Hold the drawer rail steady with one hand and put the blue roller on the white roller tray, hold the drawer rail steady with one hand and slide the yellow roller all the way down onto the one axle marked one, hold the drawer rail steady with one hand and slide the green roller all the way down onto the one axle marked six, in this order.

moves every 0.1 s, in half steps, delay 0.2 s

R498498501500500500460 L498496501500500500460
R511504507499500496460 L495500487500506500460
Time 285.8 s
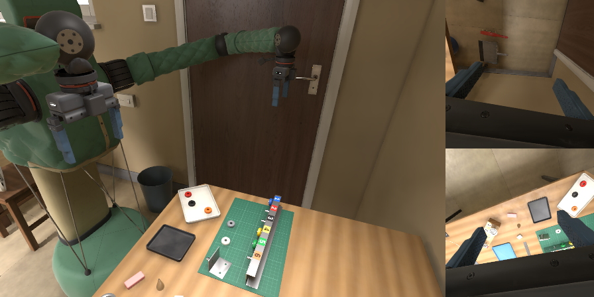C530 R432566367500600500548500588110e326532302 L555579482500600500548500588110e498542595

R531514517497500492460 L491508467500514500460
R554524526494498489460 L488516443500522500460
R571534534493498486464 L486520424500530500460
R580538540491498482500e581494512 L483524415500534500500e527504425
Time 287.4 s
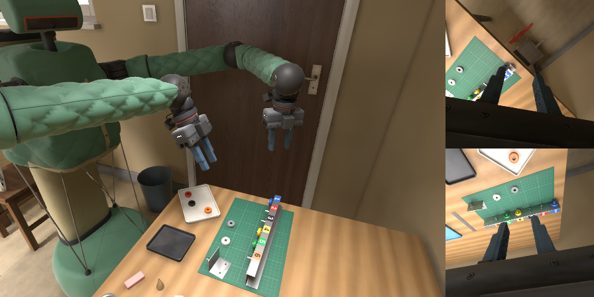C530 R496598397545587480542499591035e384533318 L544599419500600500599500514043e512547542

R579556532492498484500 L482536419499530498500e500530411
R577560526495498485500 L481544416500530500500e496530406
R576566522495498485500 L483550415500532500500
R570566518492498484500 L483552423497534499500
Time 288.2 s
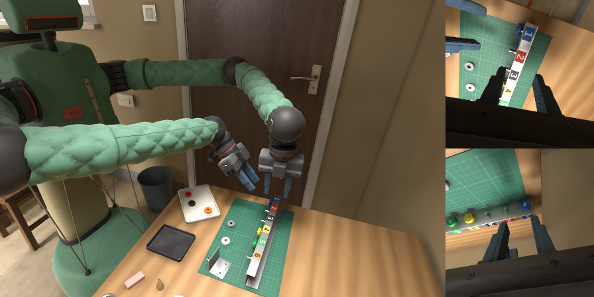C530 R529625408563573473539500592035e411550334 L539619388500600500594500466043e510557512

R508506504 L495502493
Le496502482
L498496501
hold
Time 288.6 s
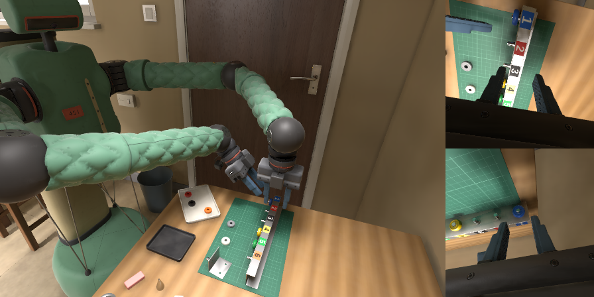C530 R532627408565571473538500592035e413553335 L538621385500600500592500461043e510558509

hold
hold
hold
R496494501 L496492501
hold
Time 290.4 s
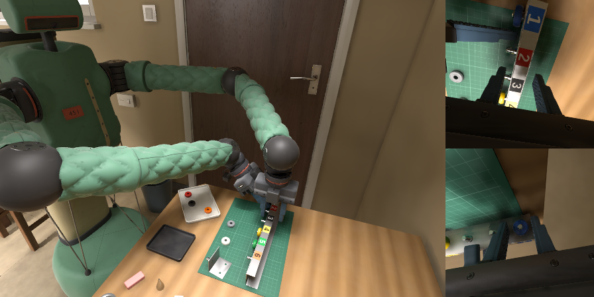C530 R539638405565571473538500592035e416560337 L537635385500600500592500462043e510566509

hold
L498496501500500500460
L498496501500500500460
L498496501500500500460
L498496501499500498461
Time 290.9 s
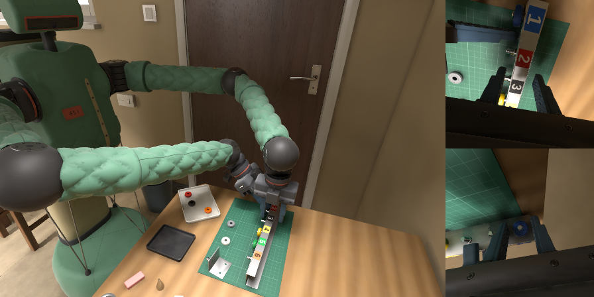C530 R539638405565571473538500592035e416560337 L537634385500600500592500462039e510566509

hold
L498500501
L498506501
L498512501
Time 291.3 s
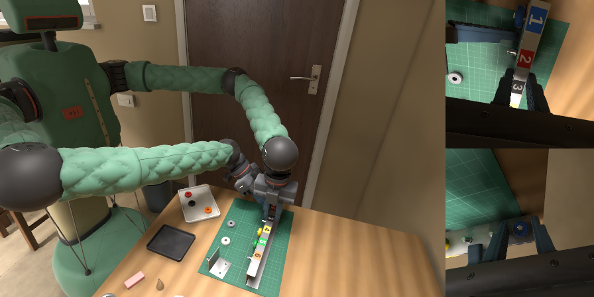C530 R539638405565571473538500592035e416560337 L537634385501600500592500461021e510566509

L498514501
L498516501
hold
L498518501
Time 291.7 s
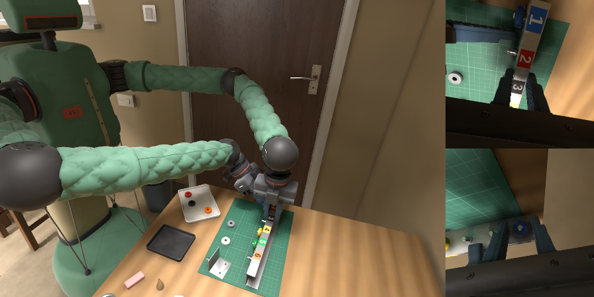C530 R539638405565571473538500592035e416560337 L537634385500600500592500461021e510566509

hold
L498516501
hold
hold
R500498500500500500465
R502498499
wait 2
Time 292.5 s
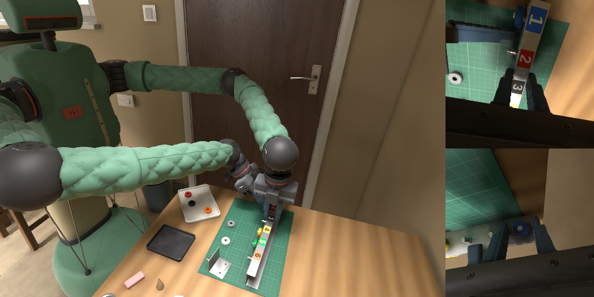C530 R540638405565571473538500592035e416560337 L537634385500600500592500461021e510566509

hold
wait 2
R494496502
R489496504
R484496508
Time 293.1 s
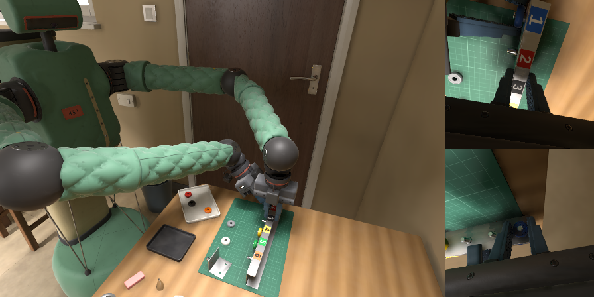C530 R539638405565571473538500592024e416560337 L537634385500600500592500461021e510566509

R480496509
R478496510
R479496507
R477488506506502506500
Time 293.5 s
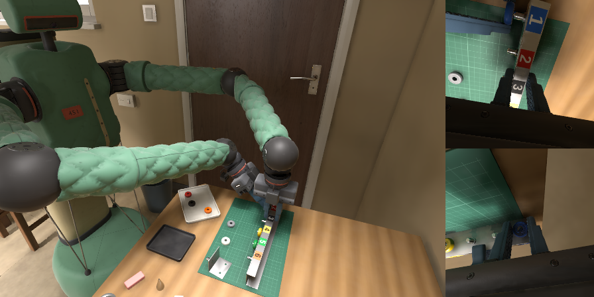C530 R536638407565571473538500592024e415560336 L537634385500600500592500461021e510566509

R469478509511506513500
R459466510517510519500
R452460513521512522500
R450460514524512526500
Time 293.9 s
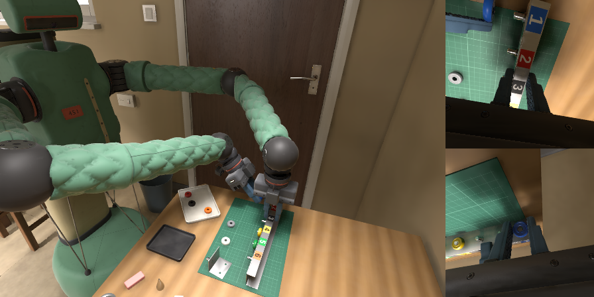C530 R529634408558578476542496591024e413557334 L537634385500600500592500461021e510566509

R451468511525512527500
R452478508525512527500
R457484509525512527500
R457486509525512527500
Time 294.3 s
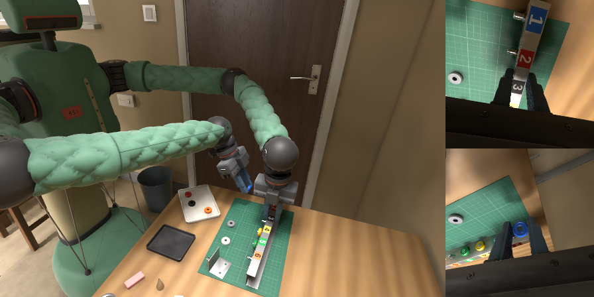C530 R519628411541590487551490585024e409554331 L537634385500600500592500461021e510566509

R456488507525512527500
R456490507525512527500e490520489 L498516501500498500500
R457490509525512527500e493520492
R457492509525512527500e490528489
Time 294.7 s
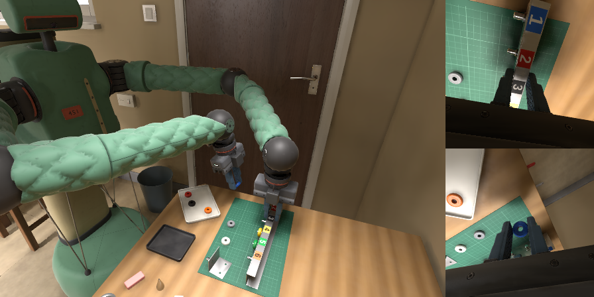C530 R509625413520598501562486578024e405556328 L537634385500600500592500461021e510566509

R457496509524512526500e490534489
R457498509525512527500e487532488
R456500507525512527500
R456504507526512527500
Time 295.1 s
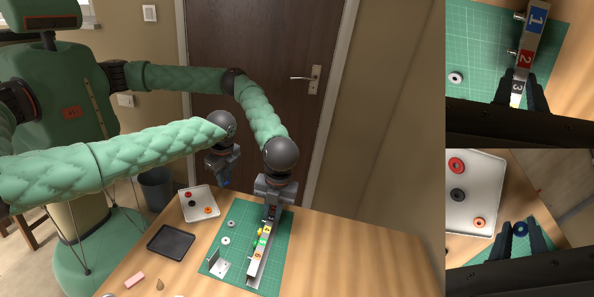C530 R500624414502598518571486569024e402561325 L537634385500600500592500461021e510566509

R455506510526514527500
R457508509525512527500
R457510509525512527500
R460510508525512527500
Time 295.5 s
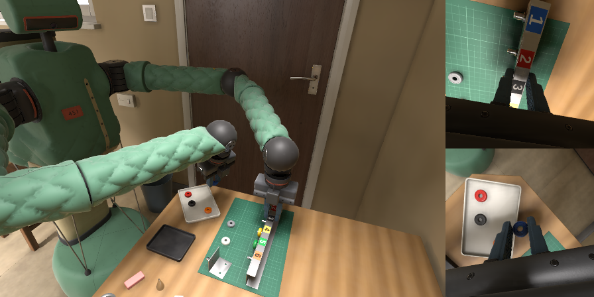C530 R490626416485592537580489559024e397569321 L537634385500600500592500461021e510566509

R464514506524512526500
R470522506523512524500
R476534504521510524500e491552499
R486536503517508519500
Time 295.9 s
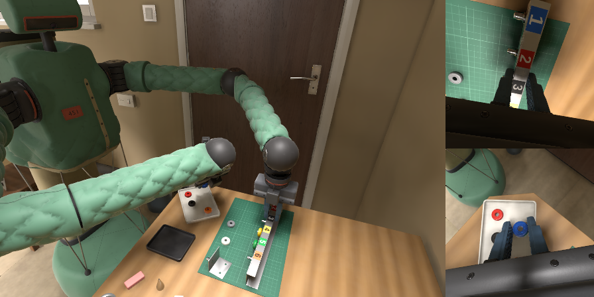C530 R483630417473579554586495550024e392579318 L537634385500600500592500461021e510566509

R496532501511506513500
R501516502
R499504503501500502500
hold
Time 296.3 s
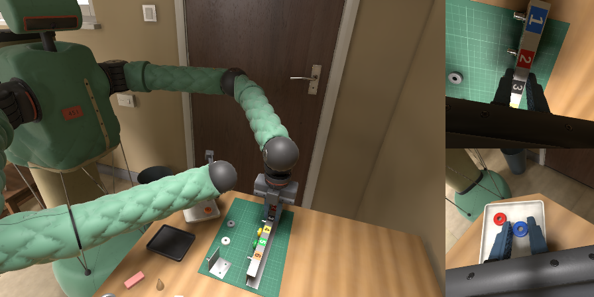C530 R481637417468571563589500546024e391585318 L537634385500600500592500462021e510566509

hold
R500500500
R500504500
R499506503
R499508503
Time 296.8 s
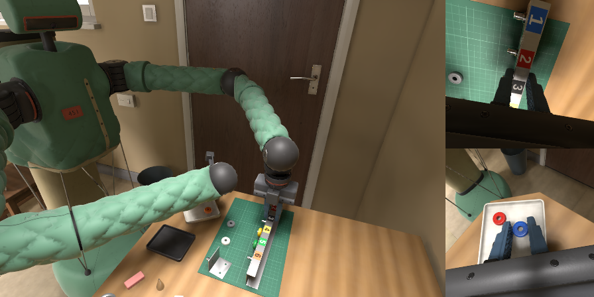C530 R481637417467571562589500546024e391586318 L537634385500600500592500462021e510566509

R498510501
R500508500
R501506502
R499504503
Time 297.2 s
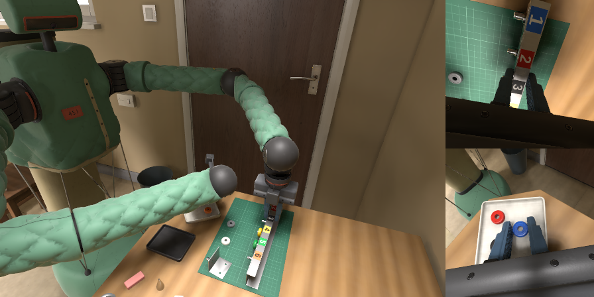C530 R481639417467571562589500546024e391587318 L537634385500600500592500462021e510566509

R498504501
R498504501
R501504502
R499498503
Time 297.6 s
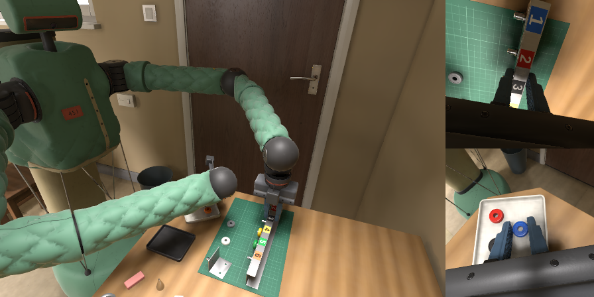C530 R481640417467571563589500546024e391587319 L537634385500600500592500462021e510566509

hold
hold
R500498500
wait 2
R499498503500500500511
hold
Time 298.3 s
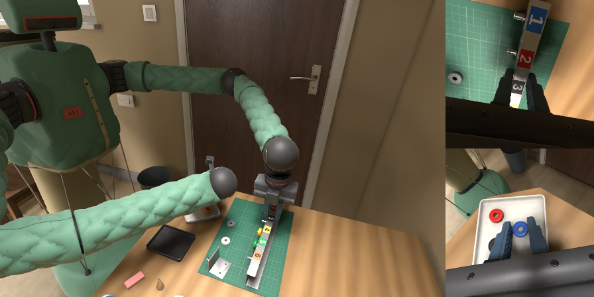C530 R481640417467571562589500546024e391588319 L537635385500600500592500462021e510566509

hold
hold
R500490500499500498500
R500468500494498494500
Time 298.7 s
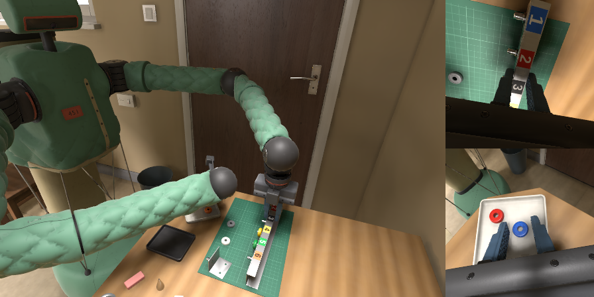C530 R481640417467571563589500546035e391588319 L537635385500600500592500462021e510566509

R501450497489494487500
R507444491483490481500
R515450482479488478500
R521464476476488474500
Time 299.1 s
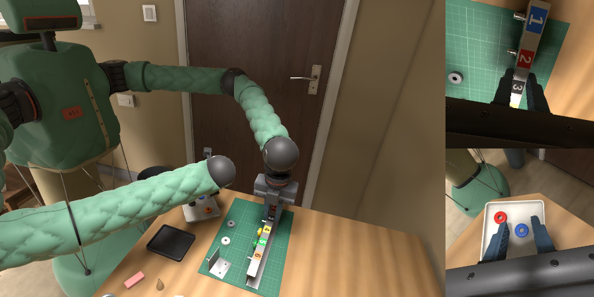C530 R482632416472578556587496550035e392581318 L537635385500600500592500462021e510566509

R524480472476490474500e513458506
R527486469476488474500
R529486469476488474500
R529488467476488474500
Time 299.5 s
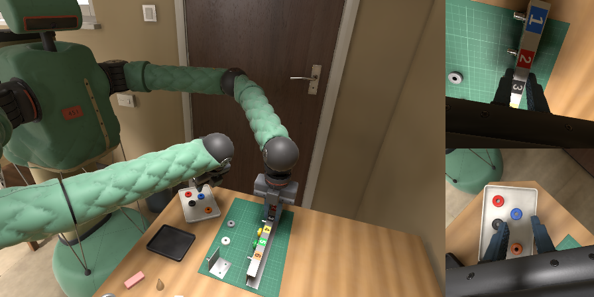C530 R488626410484591538580489559035e392570318 L537635385500600500592500462021e510566509

R530490466476488474500
R530492466476488474500
R529496469476488474500
R529498469475488473500e501478502
